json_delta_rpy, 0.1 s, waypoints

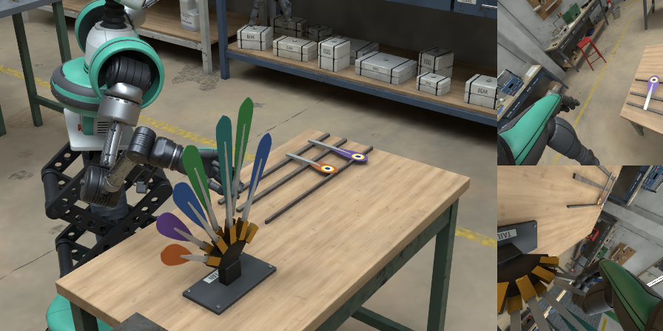R 196 -703 216, 48 -82 -30, 79 56 -26, 7, tips 15 36 124, 24 58 126, 6 57 126, -10 40 59, -20 38 54. L 528 17 351, 0 0 -100, -100 0 0, 96, tips 15 12 123, 21 -106 124, 4 -106 125, -13 -107 122, -28 -104 102. Base. Camera -138 -2014 1015, 24 85 -48, 95 -29 -4

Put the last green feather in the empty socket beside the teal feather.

{"right": {"position": {"x": -6.3, "y": -3.3, "z": -15.0}, "rotation": {"roll": 0.3, "pitch": 0.3, "yaw": -0.1}, "grip": 0.00, "thumb": {"thumb_x": 1.7, "thumb_y": 20.2, "thumb_z": -7.9}, "index": {"index_x": -1.8, "index_y": -9.5, "index_z": -3.1}, "middle": {"middle_x": -0.4, "middle_y": -10.8, "middle_z": -5.2}, "ring": {"ring_x": -0.6, "ring_y": -0.4, "ring_z": 0.1}, "little": {"little_x": 0.7, "little_y": -0.1, "little_z": 0.1}}, "left": {"position": {"x": -0.4, "y": 0.1, "z": 0.1}}, "base": {"forward": 0.2, "left": 0.6, "turn_left": 0.0}}
